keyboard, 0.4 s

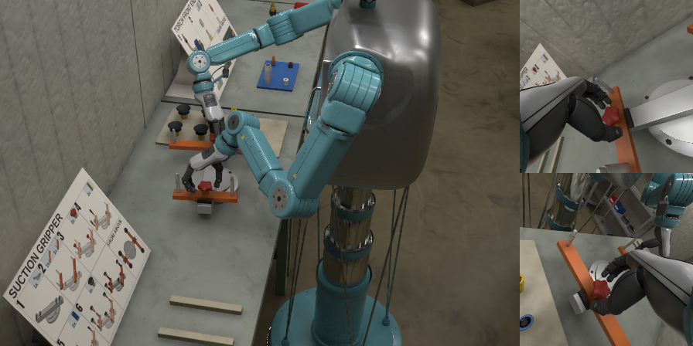R -120 1221 1687, 0 100 0, 35 0 -94, 50, tips 15 14 124, 24 79 125, 7 79 125. L -139 1222 1459, 0 100 0, 97 0 22, 50, tips 15 -14 124, 24 -79 125, 6 -79 125. Base. Camera 2167, 1 63 78, 100 -1 0

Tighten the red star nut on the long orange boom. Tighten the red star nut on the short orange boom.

R> a1 x16 thumb 1 10 0 index 0 -10 0 middle 0 -10 0 L> x17 thumb 0 -11 0 index 0 10 0 middle 1 10 0
